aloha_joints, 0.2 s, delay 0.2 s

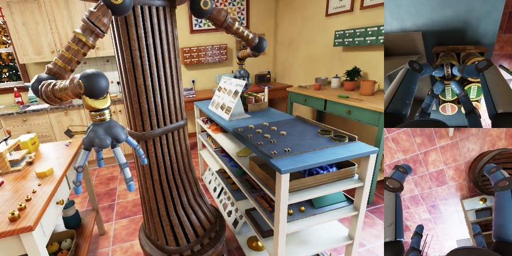R joints -62 -48 69 122 45 -98 -81, 376 -506 155, 0 0 -100, 0 100 0, 195, tips 0 -110 179, 109 0 179, 0 109 179, -109 0 179. L joints 67 60 91 77 -60 -83 139, -117 876 141, 0 0 -100, -25 97 0, 31, tips 0 27 174, 24 0 173, 0 -23 172, -22 0 173. Torso joints 642. Base. Camera 1030 -733 505, -71 62 -33, 68 73 -9
[1.163, 1.047, 1.582, 1.340, -1.055, -1.447, 2.430, 0.16, 0.000, 0.027, 0.174, 0.024, 0.000, 0.173, 0.000, -0.023, 0.172, -0.022, 0.000, 0.173, -1.085, -0.845, 1.208, 2.137, 0.784, -1.704, -1.407, 1.00, 0.000, -0.110, 0.179, 0.109, 0.000, 0.179, 0.000, 0.109, 0.179, -0.109, 0.000, 0.179, 0.642, 0.000, 0.000, 0.000]

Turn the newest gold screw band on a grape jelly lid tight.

[1.170, 1.040, 1.590, 1.317, -1.057, -1.427, 2.513, 0.25, 0.000, 0.034, 0.179, 0.035, 0.000, 0.179, 0.000, -0.035, 0.179, -0.035, 0.000, 0.179, -1.085, -0.844, 1.208, 2.137, 0.784, -1.704, -1.406, 1.00, 0.000, -0.110, 0.179, 0.109, 0.000, 0.179, 0.000, 0.109, 0.179, -0.109, 0.000, 0.179, 0.642, 0.000, 0.000, 0.000]
